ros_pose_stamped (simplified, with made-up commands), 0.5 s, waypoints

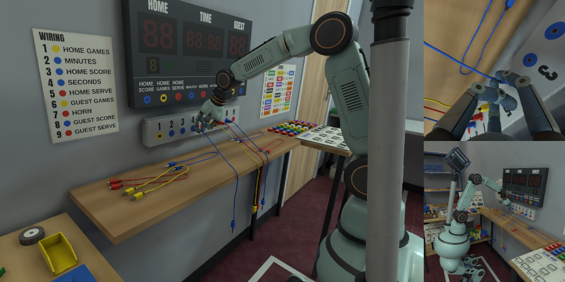R 566 25 988, 49 0 -87, 87 0 49, 17, tips 0 28 102, 10 5 147, -9 5 147. Base. Camera -92 719 1262, 62 -72 -32, -74 -67 5
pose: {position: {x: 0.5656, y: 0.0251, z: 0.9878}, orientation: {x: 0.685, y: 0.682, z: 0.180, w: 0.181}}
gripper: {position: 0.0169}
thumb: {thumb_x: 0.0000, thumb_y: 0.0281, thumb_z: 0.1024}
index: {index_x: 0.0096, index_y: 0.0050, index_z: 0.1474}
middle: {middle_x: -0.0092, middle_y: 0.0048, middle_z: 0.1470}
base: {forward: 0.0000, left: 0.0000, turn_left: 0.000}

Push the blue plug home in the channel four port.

pose: {position: {x: 0.5657, y: 0.0250, z: 0.9874}, orientation: {x: 0.685, y: 0.682, z: 0.180, w: 0.180}}
gripper: {position: 0.0119}
thumb: {thumb_x: 0.0000, thumb_y: 0.0281, thumb_z: 0.0995}
index: {index_x: -0.0064, index_y: -0.0011, index_z: 0.1383}
middle: {middle_x: 0.0069, middle_y: -0.0011, middle_z: 0.1382}
